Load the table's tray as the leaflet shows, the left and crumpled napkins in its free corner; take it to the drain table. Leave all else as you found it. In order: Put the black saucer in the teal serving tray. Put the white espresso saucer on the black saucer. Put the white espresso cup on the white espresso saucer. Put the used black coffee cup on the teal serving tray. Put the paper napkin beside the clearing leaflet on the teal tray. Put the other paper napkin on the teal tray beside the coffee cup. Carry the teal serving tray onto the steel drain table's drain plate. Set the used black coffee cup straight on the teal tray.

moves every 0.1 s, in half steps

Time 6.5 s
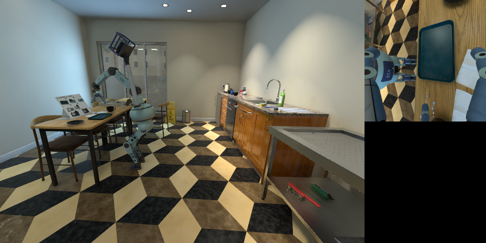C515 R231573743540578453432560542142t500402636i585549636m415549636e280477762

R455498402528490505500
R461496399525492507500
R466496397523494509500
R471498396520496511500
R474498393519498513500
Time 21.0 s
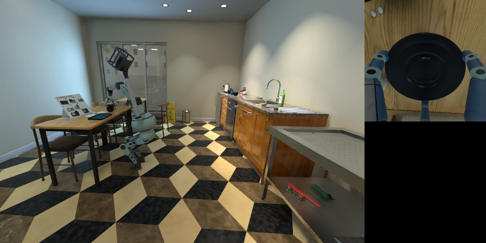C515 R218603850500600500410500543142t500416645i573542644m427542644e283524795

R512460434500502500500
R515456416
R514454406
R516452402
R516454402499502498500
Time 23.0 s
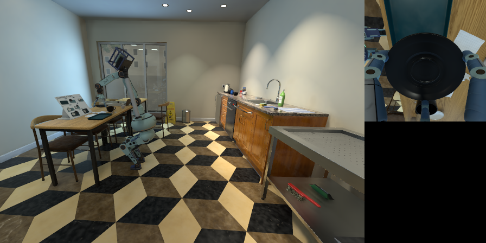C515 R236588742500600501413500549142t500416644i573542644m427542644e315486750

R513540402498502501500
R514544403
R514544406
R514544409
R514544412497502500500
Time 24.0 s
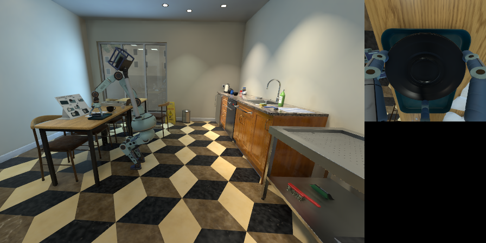C515 R242609706500600500414500550142t500416644i573542644m427542644e304492739

R500506500
hold
hold
hold
R499510498
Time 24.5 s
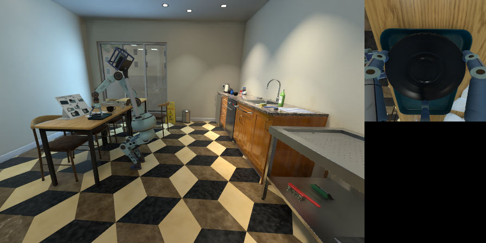C515 R242609706500600500414500550142t500416644i573542644m427542644e303493739

R497522497
R496524498
R500522500
R500514500t499522506m534482507
R500510500t499516505i478488507m526487507
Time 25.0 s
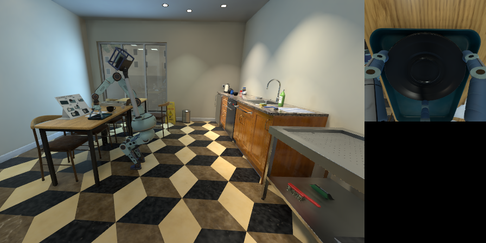C515 R242615706500600500414500550142t500416644i573542644m427542644e300495737

Rt500505502i493496503m508496503
R500504500t500499500i501501500m499501500
Rt500498500i502502500m497502500
Rt500496499i504502499m496502499
Rt500491495i508504495m492505495
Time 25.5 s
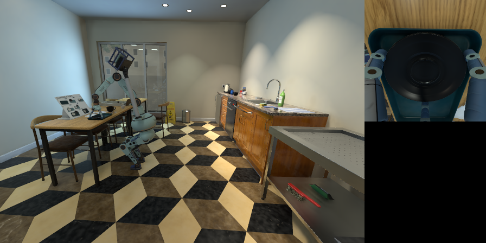C515 R242616706500600500414500550142t500412644i577545643m424544644e299495737

Rt500493495i505503496m495503496
Rt500497497i503502497m497502497
Rt500501500i499500500
Rm501500500
Rt500501501
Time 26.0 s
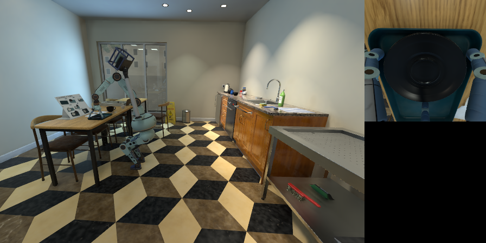C515 R242616706500600500414500550142t500407640i580547640m420546640e299495737

hold
hold
R500482503
R498466507501500502500
R497456524500500506500
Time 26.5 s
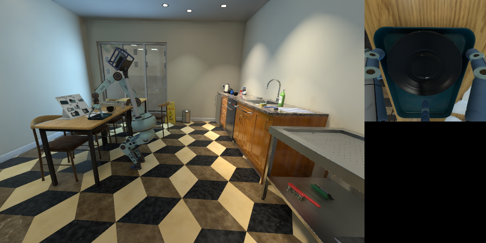C515 R241611707499600500414499550142t500408640i580546640m420546640e301494738

R494452542499500511500
R494448563500500516500
R491448579501498520500t500506504i495497504m504497504
R491446587501498520500t500512506i490494506m509494506
R489446589501498520500i489494506m510494506
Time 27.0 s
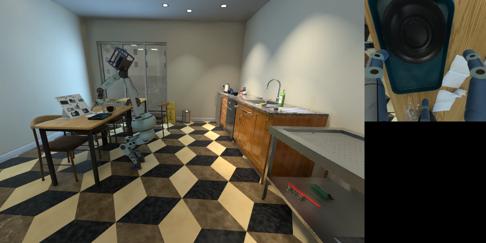C515 R238597726483598499414485549142t500415645i574543644m425543644e316486747

R488448587503498521500t500509503i489494504m511493504
R488450590503500521500t500505501i492495501m509495501
R489456591504500520500t500504500m505497500
R488462593504500517500t500503500i497498500m504498500
R487470596507500515500t500503500i498498500m503499500
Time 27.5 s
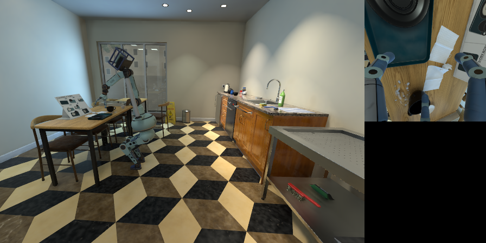C515 R234584751465594501418469548133t500424647i564537647m436537646e331482751

R486478600509500513500t500503502i489494502m511494502
R484488601511500509500t500499500i499500500m501500500
R484496601512500508500t500505501i494497502m506497502
R483500602511502504500t500502499i505503499m495503499
R484502604510502499500
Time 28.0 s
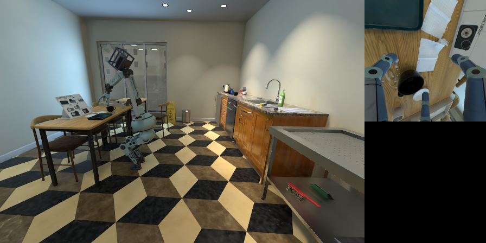C515 R230582779458590509421459545124t500428647i560535648m440535648e330482751

R484502601509502495500t500499499
R484502604509500492500
R483506602506500489500
R481514604504500486500
R481522601501500483500
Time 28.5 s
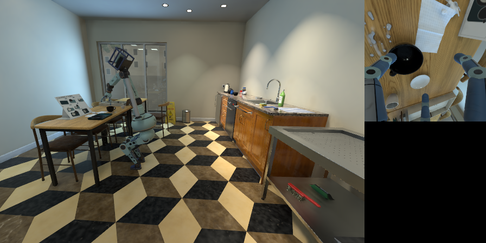C515 R225584807467593513417465543129t500427647i563537647m437537647e316486758

R481528601497500481500
R483532599496500480500
R483536597494500481500
R482540595493500480500
R482544595493500480500
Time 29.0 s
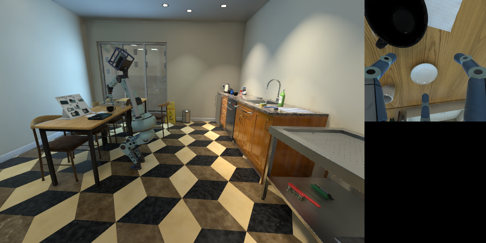C515 R221593833485599506411484543130t500427647i563537647m437537647e297500776

R483544594493500480500
R487542586493500482500
R488538569494498487500
R489536552496498490500
R494532529498500494500
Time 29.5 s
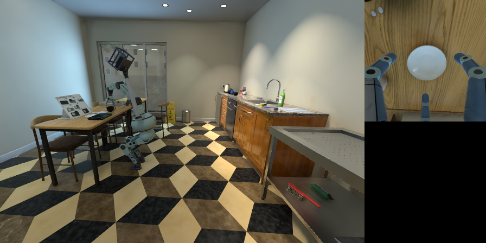C515 R218604852499600500410499543130t500427647i563537647m437537647e284523795

R498528513
R498516504
hold
R500500500502500499500
hold
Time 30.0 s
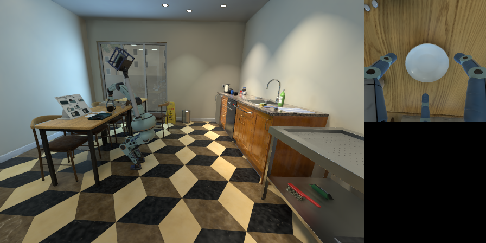C515 R218607853500600500410500543130t500427647i563537647m437537647e282526797

hold
R497510503
R493522504
R494530502
R496532501t500502500m500499500
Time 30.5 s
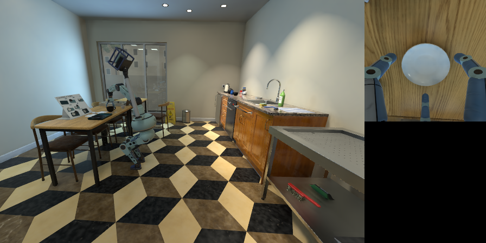C515 R217612853500600500410500543129t500427647i563537647m437537647e281529797

R497526500t500506500i495497501m505496501
R498520501t500502500i498498500m502498500
R500512500t500503501i496497501m504498501
Rt500498500i501500500m500501500
Rt500502501i496498501m504498501
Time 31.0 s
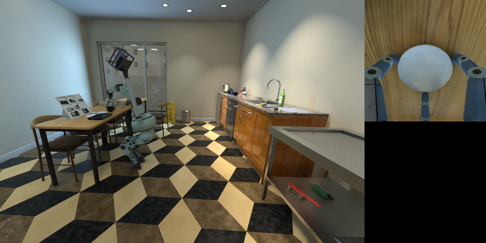C515 R217616853500600500410500543122t500431647i560534647m440534647e280531798

Rt500502499i498499499m503499499
Rt500511499i492495499m509495499
Rt500511499i492496499m508495499
Rt500502500i501500500m499500500
Rt500499501i496497501m502498501
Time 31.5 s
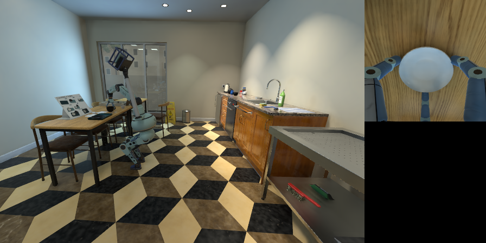C515 R217616853500600500410500543111t500437646i556533647m446531647e280530798

Rt500503501i491494501m508495501
Rt500506501i489493501m511494501
Rt500507501
Rt500511500i488493500m512494500
hold
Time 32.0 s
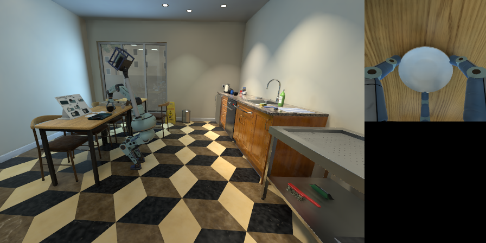C515 R217616853500600500410500543107t500437647i553531647m448530647e280531798

hold
R500482497m512493500
R502464490
R506454474
R508452454
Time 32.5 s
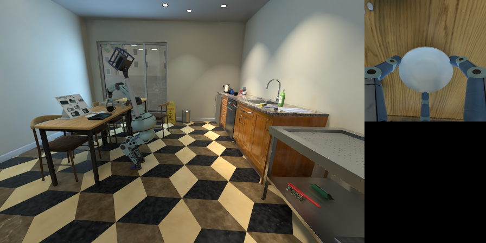C515 R217608849500600500410500543107t500437647i553531647m448530647e282526795

R511448433
R514446419500502500500
R515444413
R515444413499502498500
R514446412
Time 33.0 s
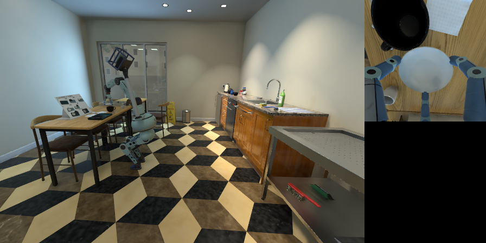C515 R221594827500600501410500544107t500437647i553531647m448530647e289508780

R515450410497502500500
R515454408m511492500
R515460405499502498500
R516468402
R517478401
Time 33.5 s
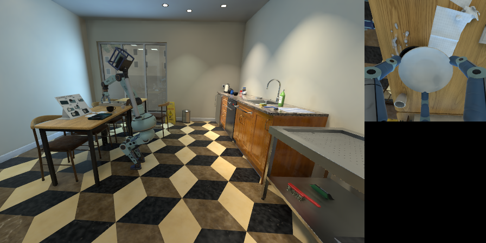C515 R225583801500600501411500546107t500437647i553531647m448529647e300495766

R517488398500502500500
R516496399
R515498398497502500500
R516500399497502500500
R517500398
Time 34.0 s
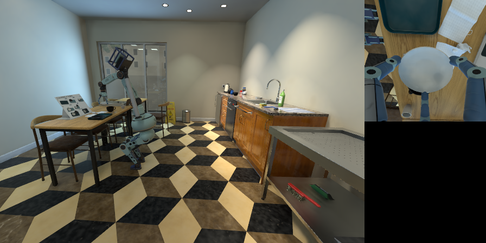C515 R230583774500600501412499547107t500437647i553531647m448529647e309489756

R517500398i489492501
R517504398499502498500
R516512399
R514520400497502500500
R516526402
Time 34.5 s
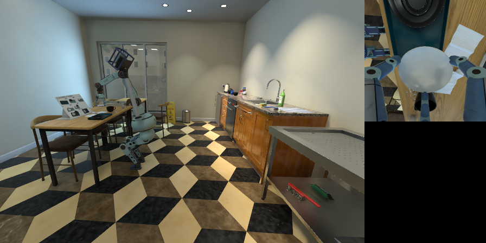C515 R235586746500600501413500549107t500437647i553530647m448529647e314486750

R516532402498502501500
R514536406
R514540406
R514542406497502500500
R515544410
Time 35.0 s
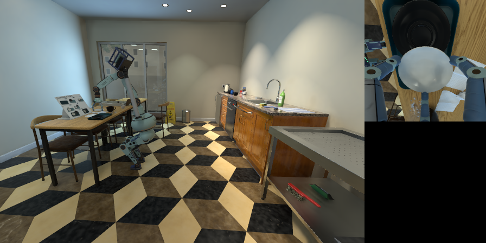C515 R239596720500600501414500550107t500437647i553530647m448529647e311488746

R513542417
R509540431
R507536449i489491500
R505530472
R502526487
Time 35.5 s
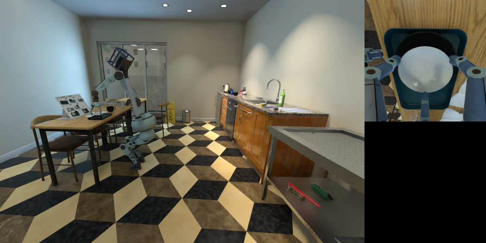C515 R242606706500600500414500550107t500437647i553530647m448529647e305492739

R502516496
hold
R500500500
hold
hold
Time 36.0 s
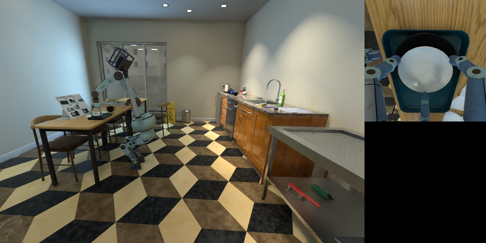C515 R242608706500600500414500550107t500437647i553530647m448529647e304492739

R498512501
R498522501
R500520500
R500514500t500508500i492494500m508494500
Rt500503500i497498500m503498500
